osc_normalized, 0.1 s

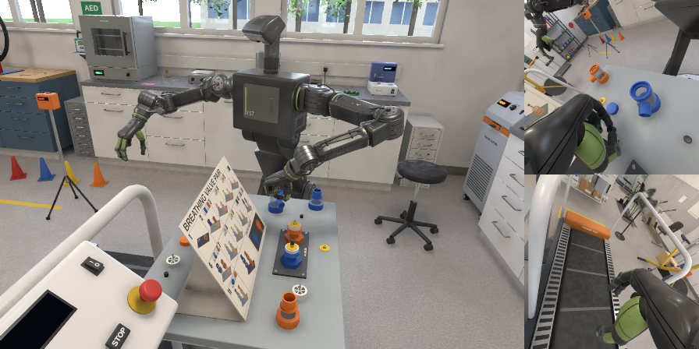R 454 -363 181, 1 3 -100, 99 -15 1, 64, tips 15 7 124, 24 86 126, 6 86 125, -10 41 66, -22 39 59. L 348 219 103, -1 -1 -100, 11 99 -1, 2, tips 17 -34 106, 18 -58 107, 7 -44 65, -10 -43 57, -22 -41 52. Base. Camera 1289 674 692, -79 -44 -43, -50 87 3

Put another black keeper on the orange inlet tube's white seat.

[0.000, 0.000, 0.000, 0.000, 0.000, 0.000, -0.33, 0.000, 0.000, 0.000, 0.000, 0.000, 0.000, 0.000, 0.000, 0.000, 0.000, 0.000, 0.000, 0.000, 0.000, 0.000, 0.079, 0.114, 0.007, -0.005, 0.002, 0.155, 1.00, 0.000, 0.000, 0.000, 0.000, 0.000, 0.000, 0.000, 0.000, 0.000, 0.000, 0.000, 0.000, 0.000, 0.000, 0.000, 0.000, 0.000, 0.000]
